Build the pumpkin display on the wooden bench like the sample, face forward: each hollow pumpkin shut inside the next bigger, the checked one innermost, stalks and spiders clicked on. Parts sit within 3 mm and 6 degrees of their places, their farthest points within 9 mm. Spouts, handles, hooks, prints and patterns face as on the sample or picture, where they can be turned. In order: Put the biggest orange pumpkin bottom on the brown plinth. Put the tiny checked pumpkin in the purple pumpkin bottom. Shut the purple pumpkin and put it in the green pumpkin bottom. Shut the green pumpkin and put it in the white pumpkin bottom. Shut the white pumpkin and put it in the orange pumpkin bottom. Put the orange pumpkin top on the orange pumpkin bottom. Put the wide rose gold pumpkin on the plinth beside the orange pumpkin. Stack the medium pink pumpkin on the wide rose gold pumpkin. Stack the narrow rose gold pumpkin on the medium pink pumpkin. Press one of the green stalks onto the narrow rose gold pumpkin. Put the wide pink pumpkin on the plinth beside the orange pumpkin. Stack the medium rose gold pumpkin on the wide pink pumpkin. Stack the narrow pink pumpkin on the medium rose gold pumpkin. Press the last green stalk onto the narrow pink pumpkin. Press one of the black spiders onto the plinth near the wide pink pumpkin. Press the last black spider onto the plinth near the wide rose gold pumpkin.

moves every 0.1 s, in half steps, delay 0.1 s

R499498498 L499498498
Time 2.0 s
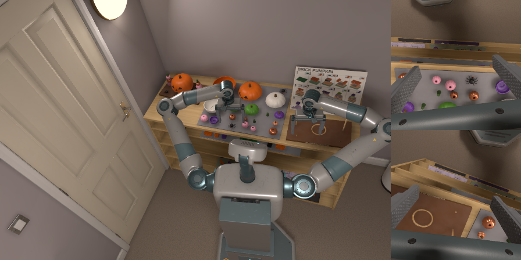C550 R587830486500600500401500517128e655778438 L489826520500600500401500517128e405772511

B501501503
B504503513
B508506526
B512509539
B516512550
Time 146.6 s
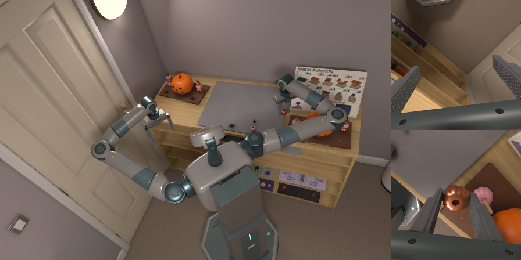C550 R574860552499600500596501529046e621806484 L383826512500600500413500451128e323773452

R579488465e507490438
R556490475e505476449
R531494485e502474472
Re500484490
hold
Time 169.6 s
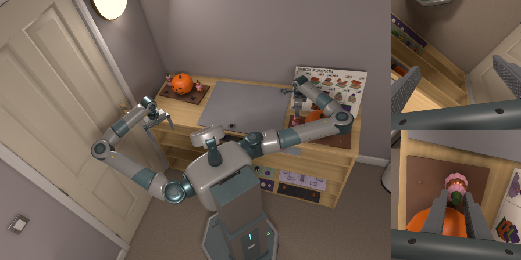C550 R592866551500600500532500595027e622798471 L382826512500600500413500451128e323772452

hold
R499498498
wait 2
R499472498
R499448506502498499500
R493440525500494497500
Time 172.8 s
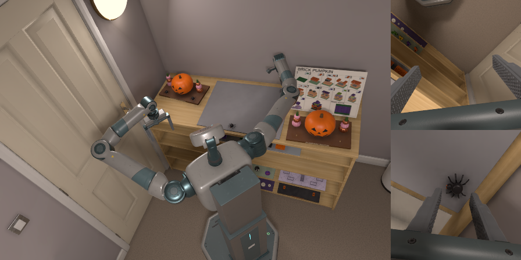C550 R587885634514599500498500600050e577818549 L383826512500600500413500451128e323772452

R499546496
R500528497
hold
hold
hold
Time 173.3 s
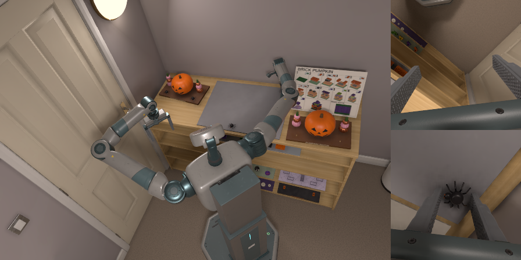C550 R587894634514599500498500600050e577822549 L383826512500600500413500451128e323772452

R499496496500500500460
R499496496500500500460
R499496496500500500460
R498496497500500500490
R498496497500500500490
R498496497500500500490
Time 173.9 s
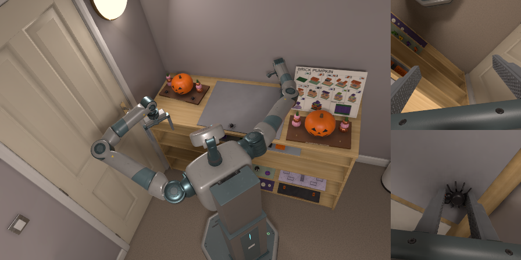C550 R587894634514599500498500600037e577822549 L383826512500600500413500451128e323772452

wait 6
R499496496
hold
hold
R498472494
R499444488
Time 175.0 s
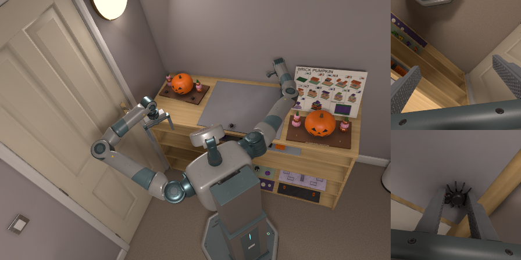C550 R587894634514599500498500600037e577822549 L383826512500600500413500451128e323772452

R497412472502502499500
R498394452500504500500
R496384436500506500500
R494378427500506503500
R493378426498506501500
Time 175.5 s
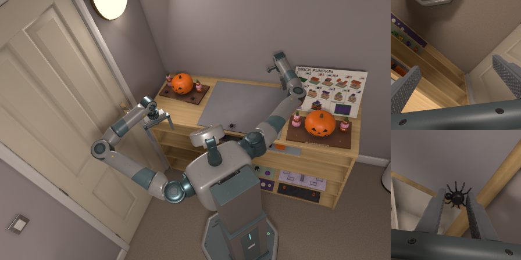C550 R587875627515599501500499600037e585816543 L383826512500600500413500451128e323772452

R493380421498506501500
R491390413498506501500
R492404400498508501500
R493432381498510501500
R494458369498510501500
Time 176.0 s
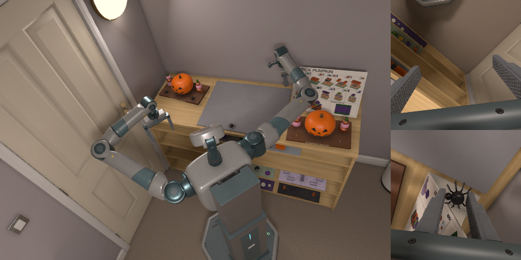C550 R586852609515599500505499600037e597809531 L382826512500600500413500451128e323772452

R494482359498512501500
R494494356497512502500
R496500355497512502500e557484395
R497500356497512502500e550484392
R500502357497514502500e546474386
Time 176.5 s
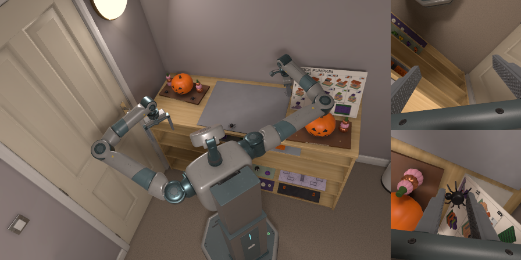C550 R585849580515599499513499599037e611804510 L383826512500600500413500451128e323772452

R504504356497516502500e541446372
R509508355498516501500e530422364
R511514359498516501500e522426363
R510536374500514503500e514450376
R510560394500512503500
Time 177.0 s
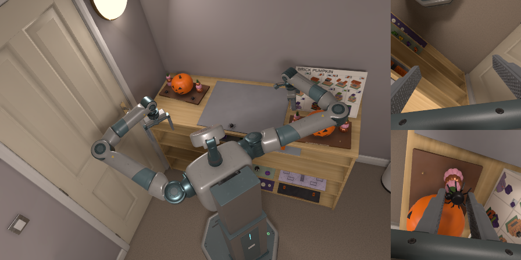C550 R587851551515599498523499597037e620793482 L383826512500600500413500451128e323772453

R510584421500510503500
R508594443498508501500
R507598458e503506473
R506596464500504500500e503510480
R504580472
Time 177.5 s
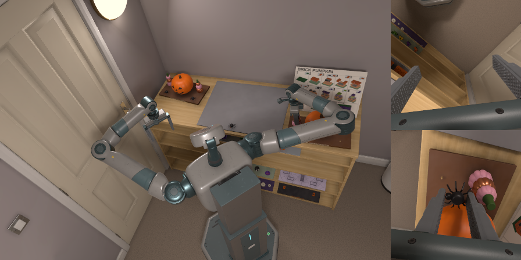C550 R589869536514599496529500596037e621790466 L383826512500600500413500451128e323772453

R502560479
R501532487500502500500
R500514493
hold
hold
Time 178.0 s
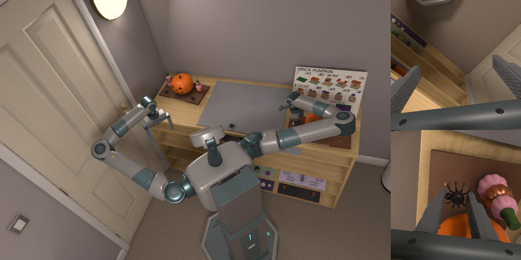C550 R590880533513599496531500595037e622791464 L383826512500600500413500451128e323772453

hold
R495508486
R491520474500502500500
R488528467
R489528468500504500500
R492530476
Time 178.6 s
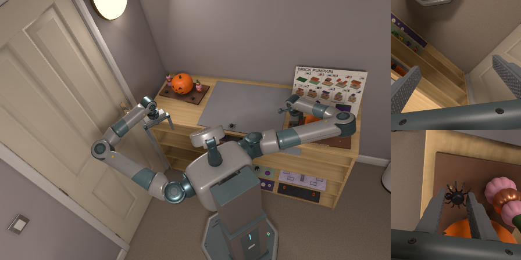C550 R589883530514599495532500595037e622791463 L383826512500600500413500451128e323772453

R495530484
R496528491e502510506
R498522494e502512506
hold
R500504497
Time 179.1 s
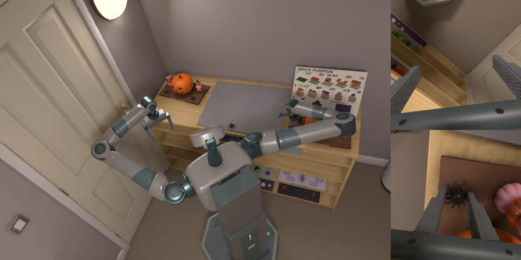C550 R588890527513599495533500594037e622792463 L383826512500600500413500451128e323773453

hold
R499498498
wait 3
R499506498
R499514498
R499522498
R499520498
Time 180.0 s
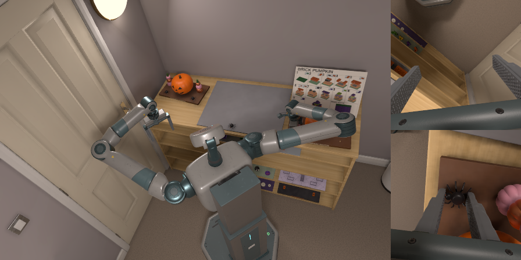C550 R588891527513599495533500594037e622793464 L383826512500600500413500451128e323772453

R499520498
hold
R499514498
R499508498
R499500498
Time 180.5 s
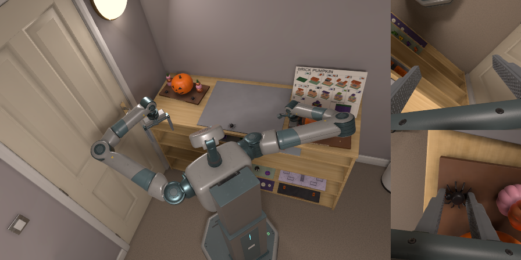C550 R588891527514599496533499594037e622793465 L382827512500600500413500451128e323773453

R498494497
R498492497
hold
hold
hold
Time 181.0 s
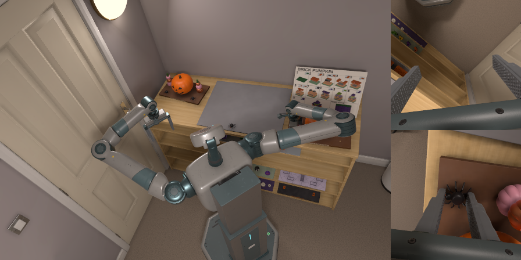C550 R588891527514599495533500594037e622792464 L383826512500600500413500451128e323773453

R498496497500500500500
hold
hold
hold
R499498498
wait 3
R499498498500500500512
hold
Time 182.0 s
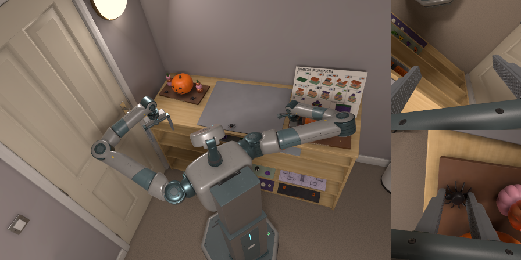C550 R588891527514599495533500594037e622792464 L383826512500600500413500451128e323772453

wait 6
R500498497
hold
hold
hold
R499476498
R494456499
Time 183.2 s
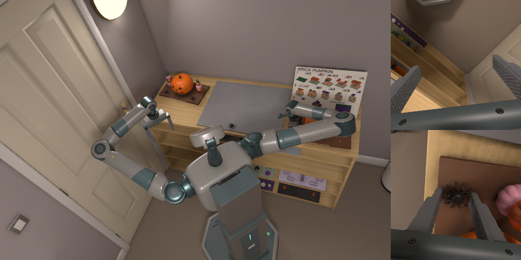C550 R588891527514599495533500594049e622792464 L383826512500600500413500451128e323772453

R477448506501500502500
R453456514502502503500
R424468528502504503500
R399476538502506503500e499530590
R382480546502508503500e493540616
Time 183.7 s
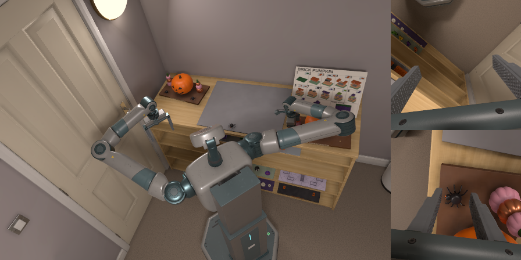C550 R582883529512599496534499594049e622791467 L382826512500600500413500451128e323772453

R375482546501508504500e485544629
R375482546502508506500e478542630
R374484544502508506500
R374488547504508505500
R374492547504510505500
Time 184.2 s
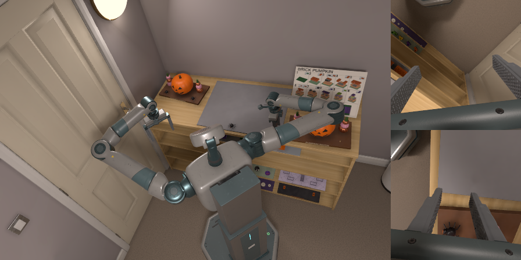C550 R556880540509600497540500592049e618800492 L383826512500600500413500451128e323772453

R374496547504510505500
R374498547502508506500
R372500545502508506500
R374504547504508505500
R374506547504508505500
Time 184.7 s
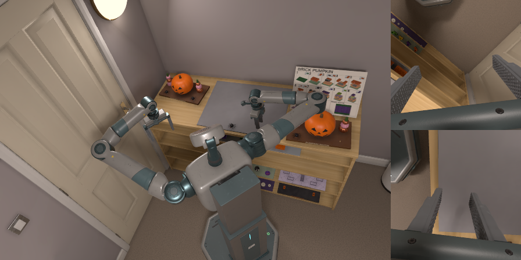C550 R529879550506600497546500589049e605810521 L383826512500600500413500451128e323772453

R374510547504508505500
R375512546504508505500e398536598
R377514545504508505500e397528589
R386514543504508505500e402526576
R397512538504508505500
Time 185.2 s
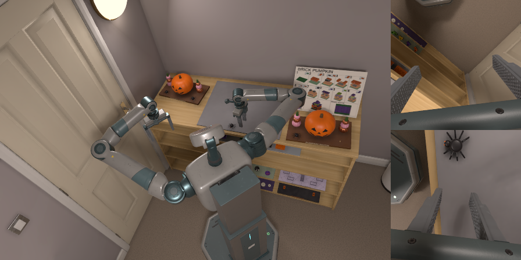C550 R502882560503600499551500586049e584818544 L382826512500600500413500451128e323772453

R420510529
R442506519502504503500
R467502509
hold
hold
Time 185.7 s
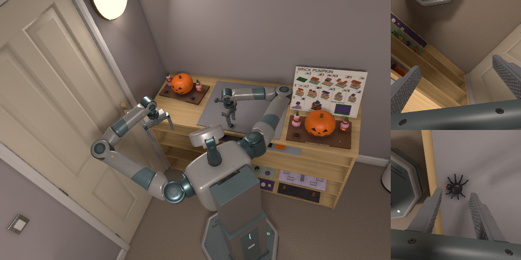C550 R486884567501600500555500584049e569822553 L382826512500600500413500451128e323772453

hold
R500522500
R500544500
R499556498
R499548498
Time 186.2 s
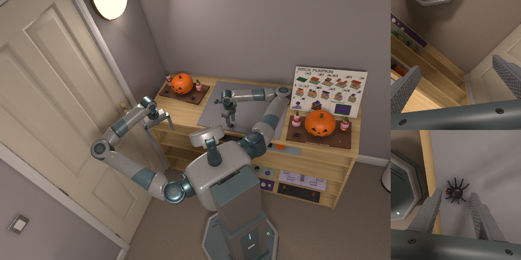C550 R485888567500600500555500584049e569824553 L382826512500600500413500451128e323772452

R499530498
hold
hold
hold
R500498497500500500460
R500498497500500500460
